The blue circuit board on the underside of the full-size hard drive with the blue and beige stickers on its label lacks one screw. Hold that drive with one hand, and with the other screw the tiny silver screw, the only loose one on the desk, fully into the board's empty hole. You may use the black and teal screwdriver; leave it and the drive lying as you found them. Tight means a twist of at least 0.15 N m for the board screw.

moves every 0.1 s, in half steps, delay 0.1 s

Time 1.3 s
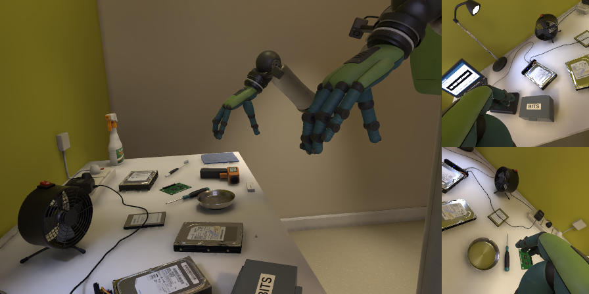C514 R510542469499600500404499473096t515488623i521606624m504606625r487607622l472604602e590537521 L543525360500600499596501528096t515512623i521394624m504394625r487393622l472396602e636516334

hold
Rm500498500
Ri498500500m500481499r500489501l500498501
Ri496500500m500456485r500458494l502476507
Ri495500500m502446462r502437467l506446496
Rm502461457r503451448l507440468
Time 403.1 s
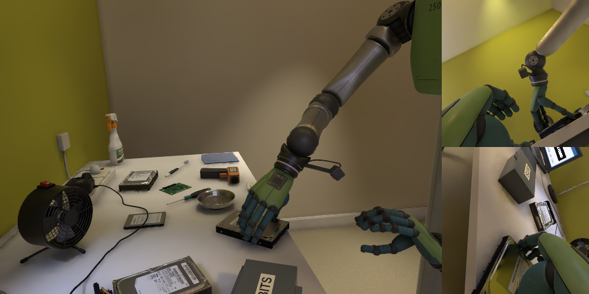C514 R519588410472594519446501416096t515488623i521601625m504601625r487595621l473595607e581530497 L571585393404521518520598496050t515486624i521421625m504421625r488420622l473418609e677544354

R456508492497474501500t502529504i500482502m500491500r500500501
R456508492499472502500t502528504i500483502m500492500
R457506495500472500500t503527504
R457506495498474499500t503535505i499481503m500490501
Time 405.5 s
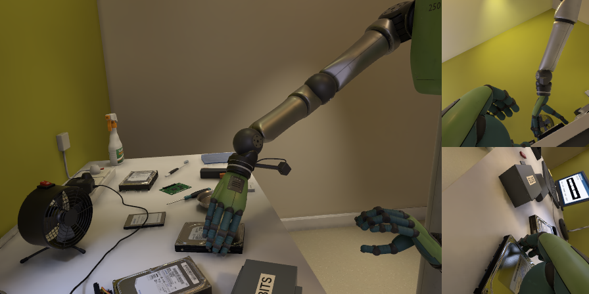C514 R498589405466594504488500401096t515482620i521610622m503609623r487605621l472602603e572515480 L571586393404521518520598496050t515486624i521421625m504421625r488420622l473418609e677544354

Rr500504498l500503497
Rt499501500
R500498500t500501500i500499501r500498501
R500490500t501500500l499503498
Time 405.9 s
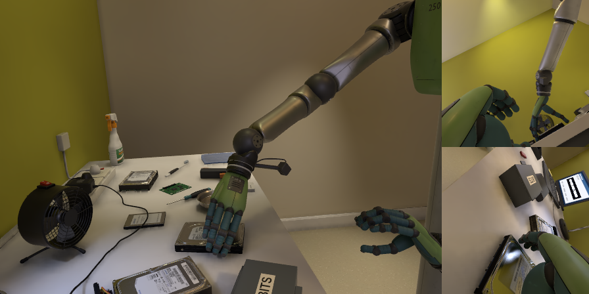C514 R498589405466594504488500401096t515479618i521616619m503615621r488617616l473610598e572515480 L571586393404521518520598496050t515486624i521421625m504421625r488420622l473418609e677544354

R500480500i500499500
R500462500t500499500e483488530
R501446503
R511440511
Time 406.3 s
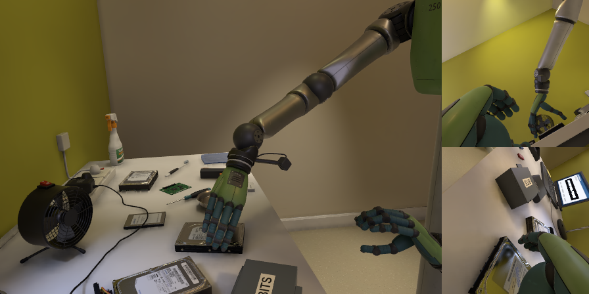C514 R498584404466594504488500401096t515479618i521614619m503615621r488616616l472613596e570514484 L571586393404521518520598496050t515486624i521421625m504421625r488420622l473418609e677544354

R524442521
R536452533
R544460540
R548464542
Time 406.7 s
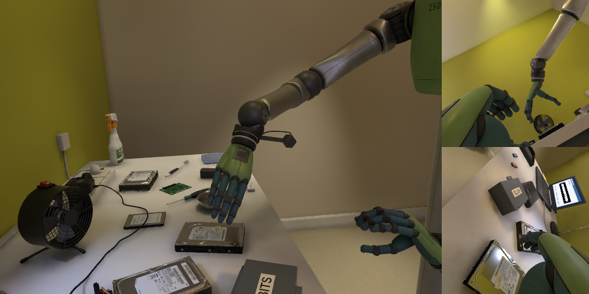C514 R503572409465594504488500401096t515479618i521614619m503615621r488616616l472613596e567513499 L571586393404521518520598496050t515486624i521421625m504421625r488420622l473418609e677544354

R548464542
R548466542
R547466544
R544466540
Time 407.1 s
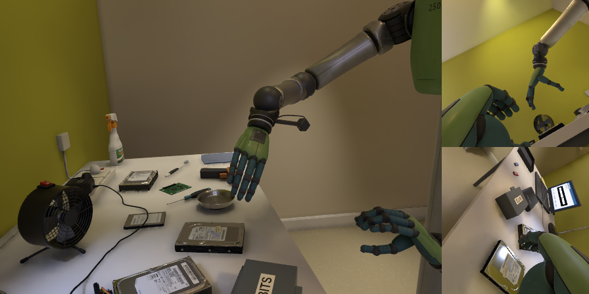C514 R513564419465594504489500401096t515479618i521614619m503615621r488616616l472613596e568514516 L571586393404521518520598496050t515486624i521421625m504421625r488420622l473418609e677544354

R540472534
R529480525501500498500
R515488515
R506494507
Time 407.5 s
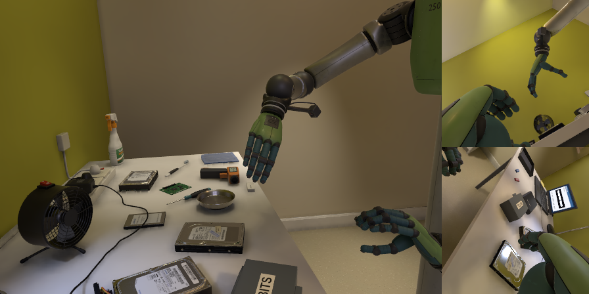C514 R522557426465594504489500401096t515479618i521614619m503615621r488616616l472613596e570513526 L571585393404521518520598496050t515486624i521421625m504421625r488420622l473418609e677544354

hold
hold
hold
hold
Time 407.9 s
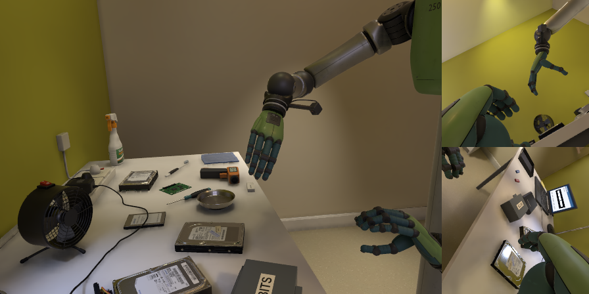C514 R523556427466594504489500401096t515479618i521614619m503615621r488616616l472613596e570513527 L571586393404521518520598496050t515486624i521421625m504421625r488420622l473418609e677544354

hold
hold
hold
hold
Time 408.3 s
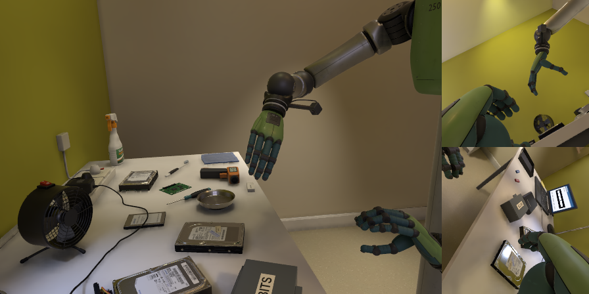C514 R523556427466594504489500401096t515479618i521614619m503615621r488616616l472613596e570513527 L571586393404521518520598496050t515486624i521421625m504421625r488420622l473418609e677544354

hold
hold
hold
hold
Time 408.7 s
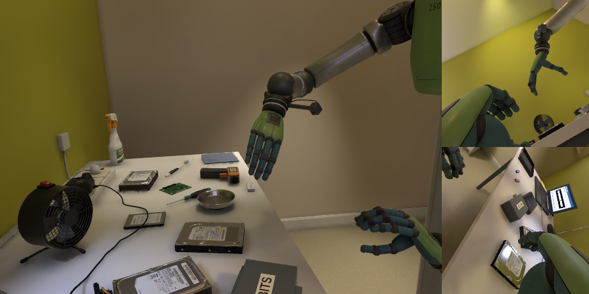C514 R523556427466594504489500401096t515479618i521614619m503615621r488616616l472613596e570513527 L571586393404521518520598496050t515486624i521421625m503421625r488420622l473418609e677544354

done
